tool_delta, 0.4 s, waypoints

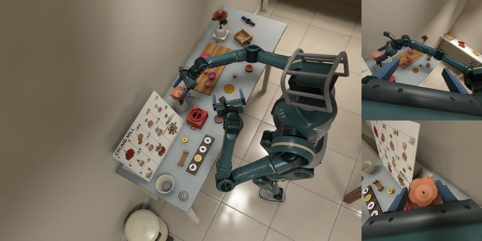R -226 1443 905, -69 63 -35, -45 0 89, 71. L 40 1196 709, -3 37 93, 99 -12 9, 110. Base. Camera 1635, -13 89 44, 99 15 0

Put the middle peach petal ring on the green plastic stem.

R497500504500500500496 L500500500
